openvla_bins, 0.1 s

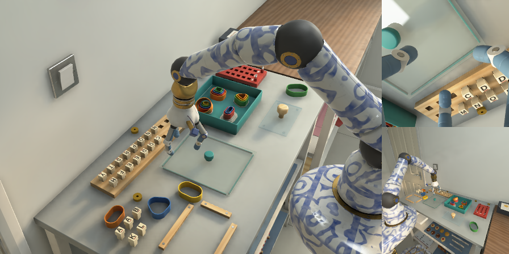R -28 49 1175, -5 77 64, -98 -15 10, 74, tips 0 -45 146, 39 22 146, -40 22 147. Base. Camera 864, 2 -77 -64

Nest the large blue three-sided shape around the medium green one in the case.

122 142 111 128 119 120 134 128 128 128 128 128 128 128 128 128 128 128 128
